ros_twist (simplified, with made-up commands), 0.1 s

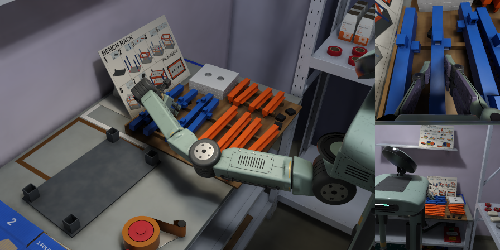R 909 -200 52, 0 -68 -73, -100 1 0, 24. Base. Camera 134 876 1043, 42 -65 -63, -83 -56 2

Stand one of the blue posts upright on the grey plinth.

twist: {linear: {x: 0.001, y: 0.001, z: 0.108}, angular: {x: 0.00, y: 0.00, z: 0.00}}
gripper: {position: 0.014}
cmd_vel: {linear: {x: 0.000, y: 0.000}, angular: {z: 0.00}}
